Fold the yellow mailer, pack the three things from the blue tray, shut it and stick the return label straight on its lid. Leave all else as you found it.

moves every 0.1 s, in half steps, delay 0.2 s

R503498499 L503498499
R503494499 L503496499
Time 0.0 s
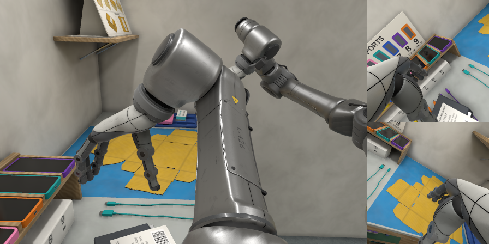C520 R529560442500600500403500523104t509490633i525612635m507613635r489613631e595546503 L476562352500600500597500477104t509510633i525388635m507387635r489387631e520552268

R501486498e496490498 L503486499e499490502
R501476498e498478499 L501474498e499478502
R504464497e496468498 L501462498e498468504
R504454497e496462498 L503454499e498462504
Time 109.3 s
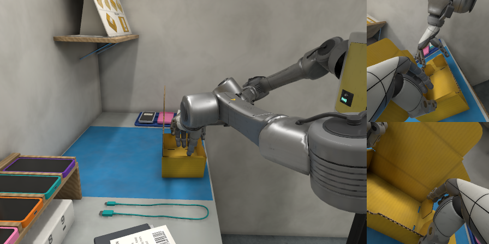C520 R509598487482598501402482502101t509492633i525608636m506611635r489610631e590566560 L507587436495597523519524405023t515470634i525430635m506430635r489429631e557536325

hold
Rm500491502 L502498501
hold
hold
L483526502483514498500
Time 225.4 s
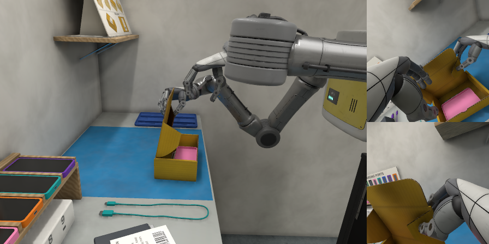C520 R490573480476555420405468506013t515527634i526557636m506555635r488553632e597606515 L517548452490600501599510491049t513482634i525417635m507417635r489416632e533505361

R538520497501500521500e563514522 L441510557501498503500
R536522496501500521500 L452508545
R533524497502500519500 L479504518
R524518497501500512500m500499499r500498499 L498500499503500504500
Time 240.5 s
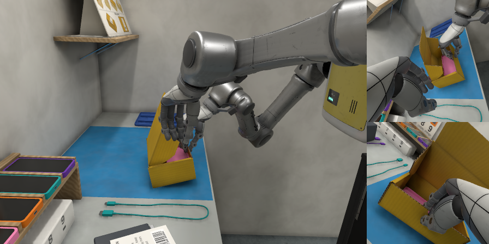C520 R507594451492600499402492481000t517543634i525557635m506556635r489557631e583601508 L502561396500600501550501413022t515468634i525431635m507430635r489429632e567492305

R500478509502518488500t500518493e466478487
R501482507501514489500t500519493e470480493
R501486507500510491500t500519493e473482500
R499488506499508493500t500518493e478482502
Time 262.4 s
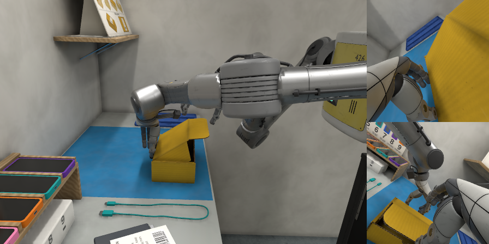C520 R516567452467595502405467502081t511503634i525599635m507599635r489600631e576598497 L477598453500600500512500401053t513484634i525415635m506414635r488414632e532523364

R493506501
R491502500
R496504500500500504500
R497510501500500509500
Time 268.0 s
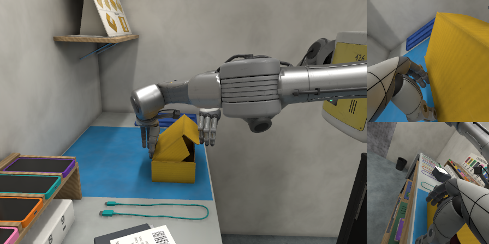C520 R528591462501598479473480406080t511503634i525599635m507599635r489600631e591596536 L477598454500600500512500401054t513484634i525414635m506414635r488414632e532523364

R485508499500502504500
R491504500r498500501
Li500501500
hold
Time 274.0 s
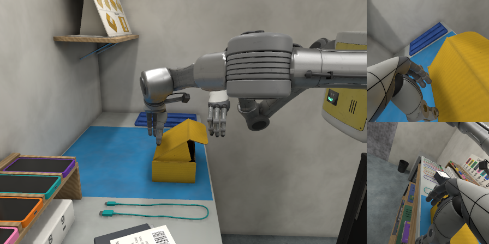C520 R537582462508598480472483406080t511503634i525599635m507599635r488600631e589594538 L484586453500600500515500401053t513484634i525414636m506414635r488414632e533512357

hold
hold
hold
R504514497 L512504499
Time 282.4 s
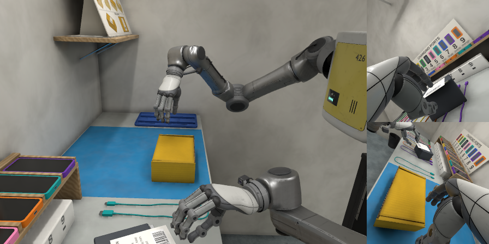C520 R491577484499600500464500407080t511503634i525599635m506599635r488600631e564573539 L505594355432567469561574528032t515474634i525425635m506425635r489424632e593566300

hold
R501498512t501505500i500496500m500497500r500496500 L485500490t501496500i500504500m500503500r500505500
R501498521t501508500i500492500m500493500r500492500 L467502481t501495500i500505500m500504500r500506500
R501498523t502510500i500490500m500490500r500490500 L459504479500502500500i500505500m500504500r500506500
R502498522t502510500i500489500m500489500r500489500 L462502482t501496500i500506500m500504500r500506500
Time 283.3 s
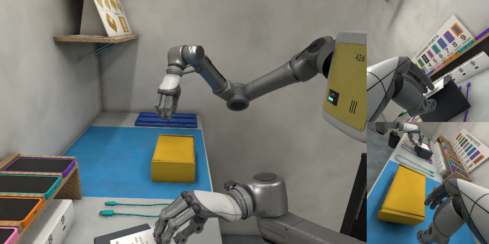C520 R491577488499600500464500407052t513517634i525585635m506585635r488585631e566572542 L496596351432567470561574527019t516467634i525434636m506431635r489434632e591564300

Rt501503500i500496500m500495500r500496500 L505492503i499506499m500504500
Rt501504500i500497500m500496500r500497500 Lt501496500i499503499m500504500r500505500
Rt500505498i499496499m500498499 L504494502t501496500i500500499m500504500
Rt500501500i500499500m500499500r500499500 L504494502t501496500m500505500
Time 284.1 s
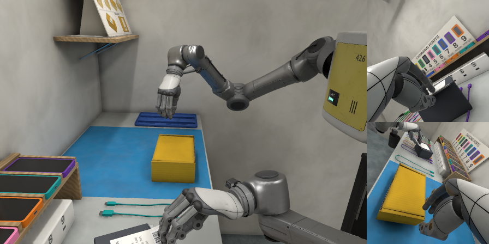C520 R491577488499600500464500407027t515529634i525572635m506573635r489573631e566572542 L496594351432567470561574527004t517461635i525440635m506441636r489444631e591563299

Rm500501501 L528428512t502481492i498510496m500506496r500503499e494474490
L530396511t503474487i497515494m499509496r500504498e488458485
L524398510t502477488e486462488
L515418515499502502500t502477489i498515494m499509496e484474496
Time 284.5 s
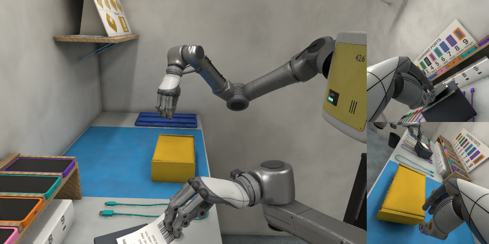C520 R491577488499600500464500407026t515530634i525572636m506572635r489573631e566572542 L500586353432567470561574527000t518454634i525441635m507443635r489446631e591560298

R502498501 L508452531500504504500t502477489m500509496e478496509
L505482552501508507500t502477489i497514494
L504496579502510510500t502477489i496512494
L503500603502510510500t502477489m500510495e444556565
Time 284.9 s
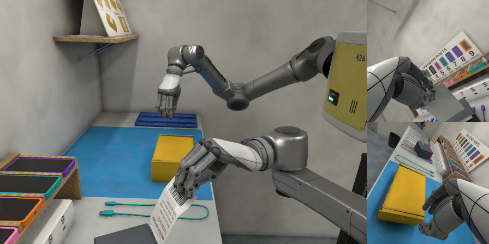C520 R491577489499600500464500407026t515530634i525572636m506572635r489573631e566572542 L503569357431566471561575526000t518454633i526443634m506443635r489448629e588554297

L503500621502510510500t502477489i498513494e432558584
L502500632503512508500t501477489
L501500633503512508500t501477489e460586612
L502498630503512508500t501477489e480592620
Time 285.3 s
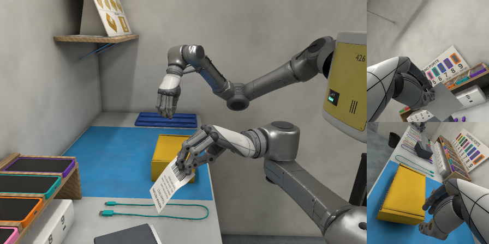C520 R491577489499600501464500407026t515530634i525572636m506572635r489573631e566572542 L503568378424561477557579523000t518454633i524442634m507443635r489448629e577566310

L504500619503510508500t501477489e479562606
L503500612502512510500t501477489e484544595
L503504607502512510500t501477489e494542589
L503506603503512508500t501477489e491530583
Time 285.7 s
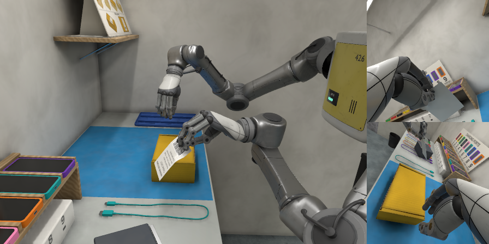C520 R491577489499600500464500407026t515530634i525572636m506572635r489573631e566572542 L503568406419557484554582520000t518454633i524442634m507443635r489448629e569582335

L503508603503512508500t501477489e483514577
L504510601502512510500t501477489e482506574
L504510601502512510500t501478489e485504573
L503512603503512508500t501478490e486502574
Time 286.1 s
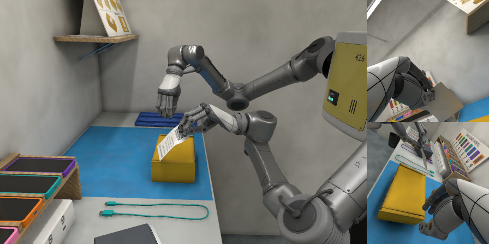C520 R491577489499600500464500407026t515530634i525572636m506572635r489573631e566572542 L503569430415552491550585516000t518454633i524442634m507443635r489448629e567589355

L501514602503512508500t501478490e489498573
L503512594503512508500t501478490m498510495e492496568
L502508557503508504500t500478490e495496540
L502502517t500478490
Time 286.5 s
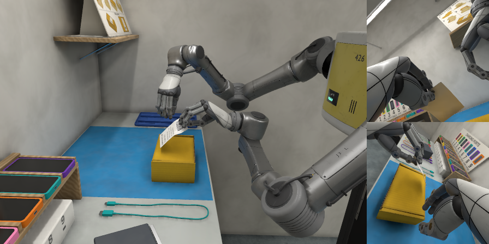C520 R491577489499600500464500407026t515530634i525572636m506572635r489573631e566572542 L503572453411545498545588513000t518454633i524442634m507443635r489448629e564589372

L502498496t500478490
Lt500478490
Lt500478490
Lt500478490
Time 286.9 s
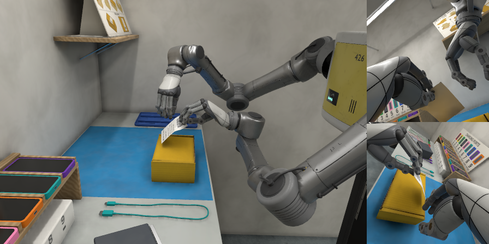C520 R491577489499600500464500407026t515530634i525572636m506572635r489573631e566572542 L503573461410544502544589513000t518454633i524442634m506444635r489449629e563589377

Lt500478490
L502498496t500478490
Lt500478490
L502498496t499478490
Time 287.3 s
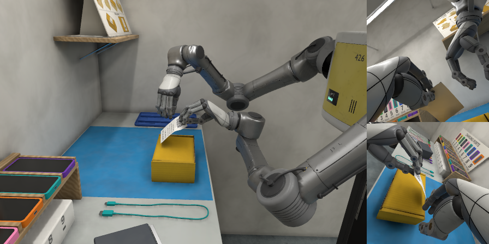C520 R491577489499600500464500407026t515530634i525572636m506572635r489573631e566572542 L503573461410544502544589513000t518454633i524442634m506444635r489449629e563589377

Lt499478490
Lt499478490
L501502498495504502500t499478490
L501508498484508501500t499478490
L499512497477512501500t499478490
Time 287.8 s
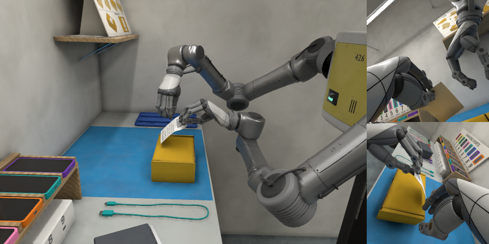C520 R491577489499600500464500407026t515530634i525572636m506572635r489573631e566572542 L503573461410544502544589513000t518454633i524442634m506444635r489449629e563589377

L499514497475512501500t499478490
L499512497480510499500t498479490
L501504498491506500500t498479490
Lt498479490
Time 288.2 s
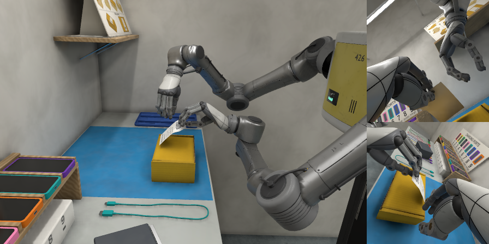C520 R491577489499600500464500407026t515530634i525572636m506572635r489573631e566572542 L503576461410544502543590496000t518454633i524442634m506444635r489449629e561587372

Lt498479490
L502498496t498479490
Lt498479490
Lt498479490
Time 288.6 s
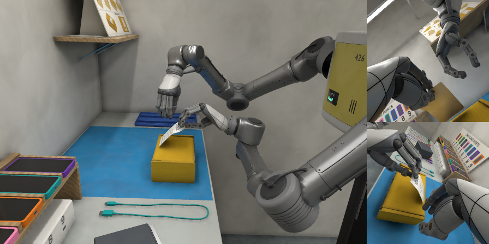C520 R491577489499600500464500407026t515530634i525572636m506572635r489573631e566572542 L503577461410544502543590491000t518454633i524443634m506444635r489449629e561586370

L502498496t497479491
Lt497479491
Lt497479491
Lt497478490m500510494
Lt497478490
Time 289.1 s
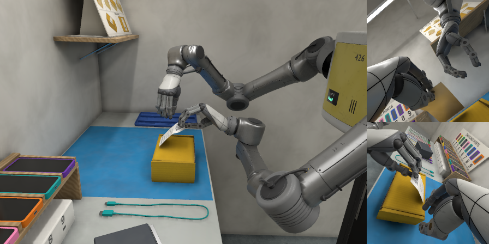C520 R491577489499600500464500407026t515530634i525572636m506572635r489573631e566572542 L503577461410544502543590491000t518454633i524443634m506444635r489449629e561586370

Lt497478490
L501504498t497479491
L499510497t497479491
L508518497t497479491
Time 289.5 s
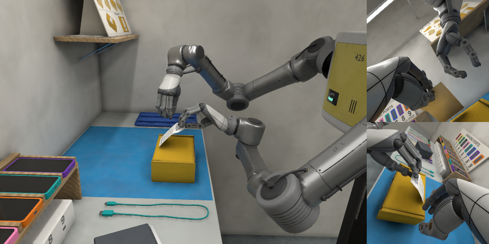C520 R491577489499600500464500407026t515530634i525572636m506572635r489573631e566572542 L502577461410544502543590491000t518454633i524443634m507444634r489449629e561586370

L520522497499500502500t497478491e505506498
L523526499t496478491
L520526497501500503500t496478490
L517526498501500503500t496479490
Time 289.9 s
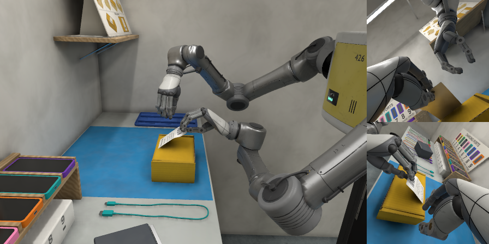C520 R491577489499600500464500407026t515530634i525572636m506572635r489573631e566572542 L505581460410543502543590491000t518455633i524443634m507444634r489448629e562587369

L514526498t496479490
L513524498499500502500t496479490
L511522497t496479491
L508512497501500503500t496479491
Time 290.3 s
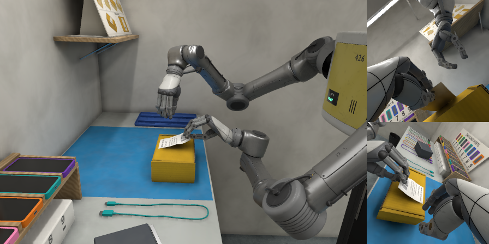C520 R491577489499600500464500407026t515530634i525572636m506572635r489573631e566572542 L508587460409542502541591491000t518455633i524443634m507444634r489449629e565590369

Lt496479491
L501500498t496479491
Lt496479491
R503500490500498500500 Lt496479491
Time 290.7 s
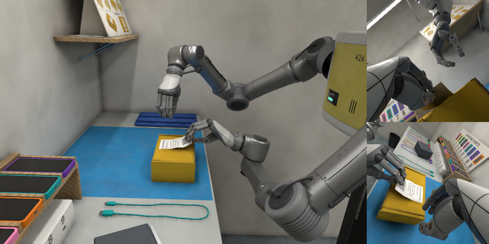C520 R491577489499600500464500407026t515530634i525572636m506572635r489573631e566572542 L509590460409540502540591491000t518455633i524443634m507444634r489449629e566591369

R502504458500490500500 L501498498t495479491
R500510421500484500500 L498498499t495479491
R501520406500480500500 L497500496t495479491
R506530411500478500500 L497500496t495479491
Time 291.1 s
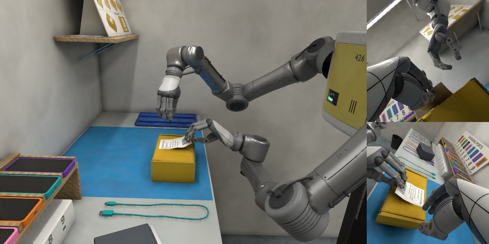C520 R491578483499600500468500405026t515530634i525572636m506572635r489573631e564572540 L508590461409540502540591491000t518455633i524443634m507444634r489449629e566591369

R510540420500476500500e486516448 Lt495479491
R512546430500476500500 Lt495479491
R509530457499486502500 Lt495479491
Lt495479491
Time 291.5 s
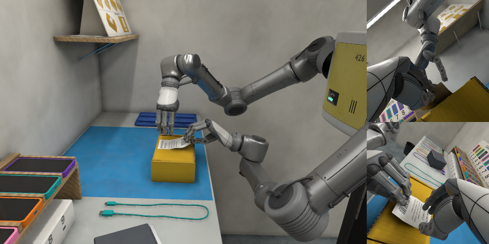C520 R492586465500600500485500401026t515530634i525572636m506572635r489573631e560574529 L508590460409541502540591491000t518455633i524443634m507444634r489449629e566591369

Lt495479491
R502498501500500500500 Lt495479491
R503498499 Lt495479491
R504500497 L501498498501500498500t494479491
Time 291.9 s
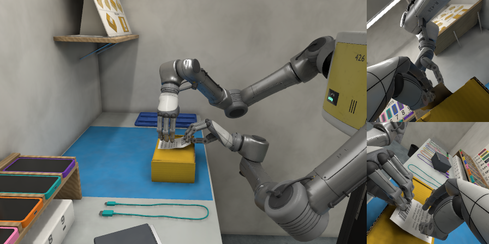C520 R492589461499600500489500401026t515530634i525572636m506572635r489573631e560576526 L508590460409541502540591491000t518455633i524443634m507444634r489449629e566591369

R505510498 L501498498500500491500t494479491e496496500
R510522498 L501498498498500481500t494479491
R510524498 L500498500499500477500t494479491
R507518499 L500498500499500479500t494479491
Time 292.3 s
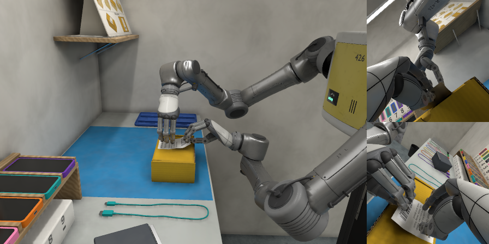C520 R493590461500600500489500401026t515530634i525572636m506572635r489573631e560576526 L508590460411545502545589491000t518455633i524443634m507444634r489449629e566591369

R505514498 L503496499499500488500t494479491
R503514499 L504496497500500496500t494479491
R502514501i500502500 Lt494479490m499509495
Lt494478490i498512495
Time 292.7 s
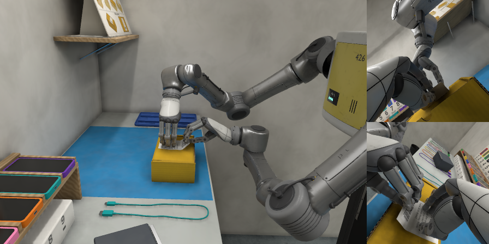C520 R494593461499600500489500401026t515529634i525571635m506572635r489573631e562578526 L507591460417556502556582490000t518455633i524443634m507445634r488447630e567591370

Lt494478490
Rt500499501 Lt494478490r500503499
Lt496484493i499509496m500507496r500502499
Ri500502501 L504494497t498494498i500503499m500502499r500501500
L504492497t500501500i500499500m500499500r500499500
hold
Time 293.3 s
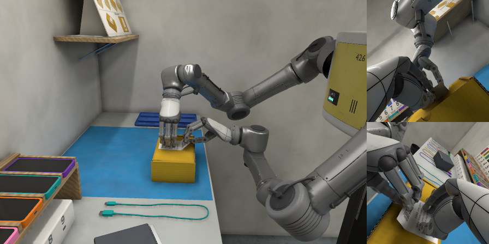C520 R494593461499600500489500401026t515530634i525572635m506572635r489573631e562578526 L507591460417556502556582490000t518456633i525443634m506445634r488447630e567591369

Li499499500m500499500r500499500
Lt500499499i500498500m500498500r500498500
Rt500498500i501502500 L504496497t500501499i500496500m500496500r500496500
Lt499504499i500495500m500493500r500492500
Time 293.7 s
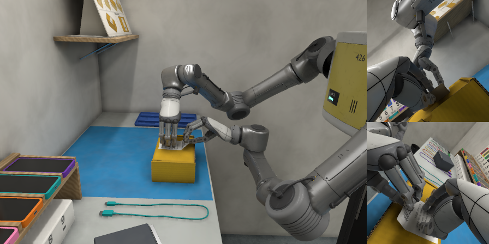C520 R494593461499600500489500401026t515530634i525572636m506572635r489573631e562578526 L507591460417556502556582490000t517459634i524442634m506444634r488446630e567591369

Ri501503500 L504496497t499505500i500495501m500493501r500491501
Rt500498501 Lt499504500
L506496497r500496501
L511498497t500502500i500499500
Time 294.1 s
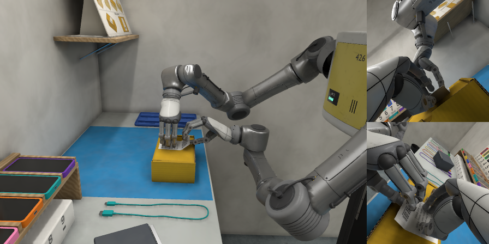C520 R494593461499600500489500401027t515530634i525573635m506572635r489573631e562578526 L508590461417556502556582490011t516464634i524437635m506436635r488437631e567591370

Rt499497501i499500501 L513498496t500501500
L515496497
L517494498t500499500
Ri499500500 L520494497t500498500
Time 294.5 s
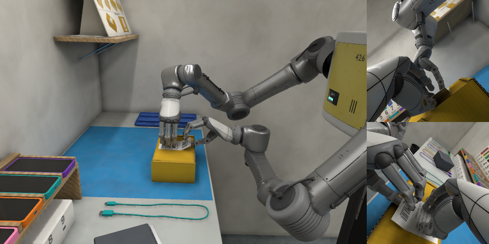C520 R494593461499600500489500401027t515530634i525574636m506572635r489573631e562578526 L509591460417556502556583490016t516467634i525435635m506435635r488434631e567592370

L520496497t501497499e500500500
Ri500500499m500501500 L519496498t501496499
L521494499
Ri500499500 L525494499t501496499
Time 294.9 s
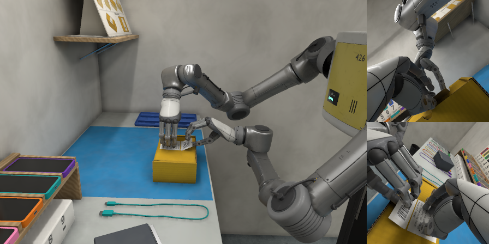C520 R494593461499600500489500401027t515529635i524573636m506571635r489573631e562578526 L511591460417556502555583490015t516467635i525435635m506435635r488434631e568592369

L525494499
Rm500502501 L525494499
Rt499496500 L528496499
L530496500
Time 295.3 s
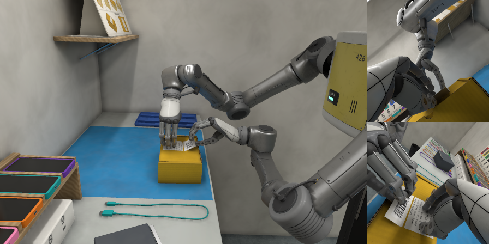C520 R494593461500600500489500401025t515530634i525572635m506572635r489573631e562578526 L514591460417556502556583490013t516465635i525435635m506435635r488434631e569593369

L522494500
Rt499497501m500502502
Ri501502501 Lt500500501
Lt500501500
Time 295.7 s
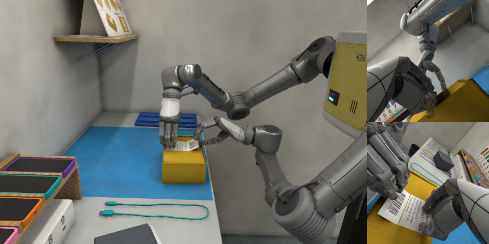C520 R494593461499600500489500401026t515529634i524571635m506572635r489573631e562578526 L518590460417556502555583490011t516463634i525435635m506435635r488434631e570595370

Lt500501500
hold
Ri500503500 L500500500
L499500502
